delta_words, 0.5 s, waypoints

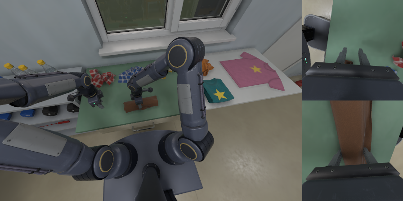R -87 655 355, 1 100 0, 24 0 -97, 64. L -312 560 293, 0 100 0, -43 0 91, 36. Base. Head -10 60. Camera 1432, 0 87 50, 100 0 0

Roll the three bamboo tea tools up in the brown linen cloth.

R left 1 tipaway 0 close 6 L right 0 B501500499
